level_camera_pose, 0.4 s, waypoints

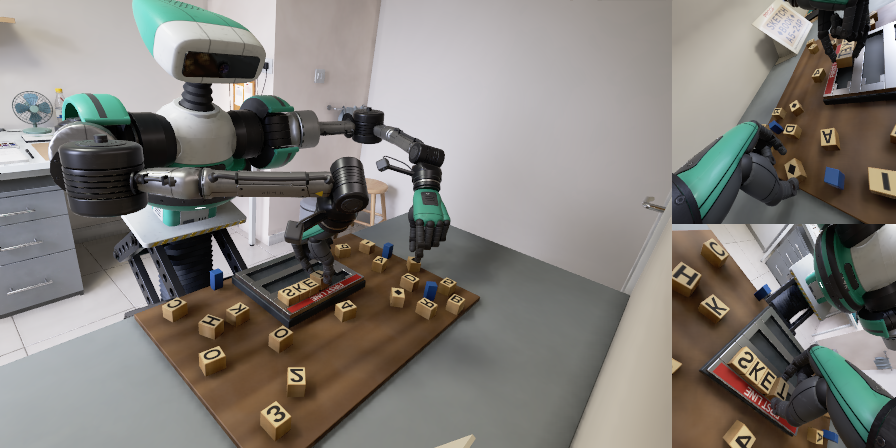R 7 369 594, 29 95 12, -72 13 68, 14, tips 15 26 124, 15 66 125, 7 45 62, -10 42 56, -22 42 51. L 216 375 732, 0 100 -8, -1 8 100, 23, tips 15 -20 124, 15 -74 125, 6 -43 74, -10 -40 66, -22 -40 59. Base. Camera 429, 4 41 91, 99 -10 0
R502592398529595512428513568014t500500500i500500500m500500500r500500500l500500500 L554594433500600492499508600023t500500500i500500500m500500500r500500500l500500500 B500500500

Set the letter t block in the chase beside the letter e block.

R501594398522596518427504568001t502518495i503484495r500499501 Lm500499500
